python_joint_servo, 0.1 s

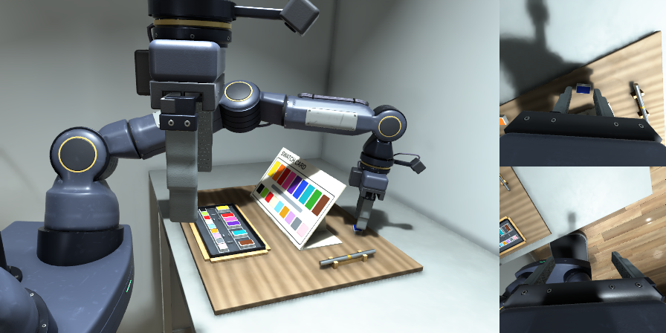R joints -37 -2 -14 97 -19 93 23, 340 -201 288, 0 0 -100, 0 -100 0, 110. L joints 8 69 35 33 -52 94 0, 655 230 45, -11 2 -99, -20 -98 0, 41. Torso joints 431. Base. Camera 385 -518 406, 2 95 -31, 100 -1 4
right.servo_j([-0.638, -0.031, -0.241, 1.691, -0.330, 1.619, 0.404])
right.gripper.move(0.110)
left.servo_j([0.148, 1.197, 0.615, 0.575, -0.914, 1.635, 0.000])
left.gripper.move(0.041)
torso.move(0.431)
base.move(0.000, 0.000, 0.000)

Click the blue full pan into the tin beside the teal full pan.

left.servo_j([0.166, 1.196, 0.615, 0.617, -0.915, 1.606, 0.017])
